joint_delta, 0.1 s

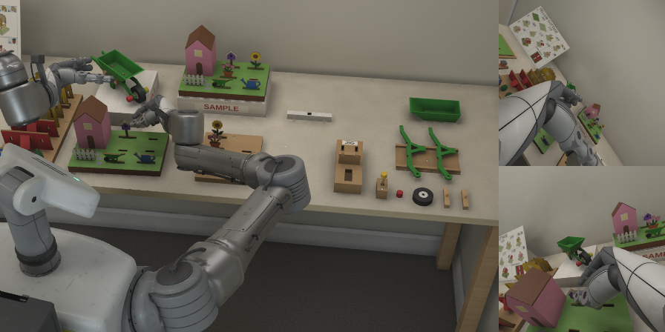R joints 78 32 -89 83 21 -16 136, 747 145 91, -5 83 -56, 100 8 3, 4, tips 16 36 134, 17 65 136, 7 47 79, -11 43 71. L joints 75 63 -28 133 -130 98 -19, 575 131 374, 72 -66 -21, -60 -74 30, 104, tips 9 10 133, 25 -112 135, 6 -113 135, -11 -113 131. Torso joints 574. Base. Camera -623 -566 1358, 70 20 -69, 27 -96 -1

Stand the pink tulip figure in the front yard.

R499560491530518532483501t500500500i500500500m500500501r500500500 B500500500
